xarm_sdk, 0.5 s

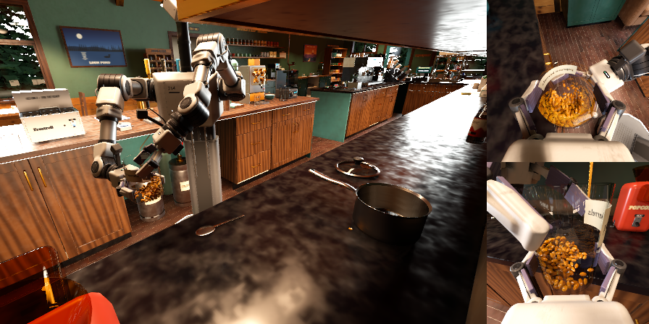R 754 48 123, 50 86 -4, 86 -50 0, 88. L 753 31 181, 38 -67 -64, -87 -50 1, 89. Camera 1312 348 434, -92 -5 -39, -5 100 -2
right.set_servo_cartesian([753.8, 48.3, 123.4, -177.1, -87.9, 56.8])
right.set_gripper_position(783)
left.set_servo_cartesian([753.1, 31.3, 180.9, 179.0, -50.2, -59.3])
left.set_gripper_position(787)

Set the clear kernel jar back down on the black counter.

right.set_servo_cartesian([751.9, 45.9, 124.3, -178.8, -87.8, 58.5])
right.set_gripper_position(850)
left.set_servo_cartesian([753.6, 31.0, 180.4, 179.0, -50.4, -59.3])
left.set_gripper_position(699)
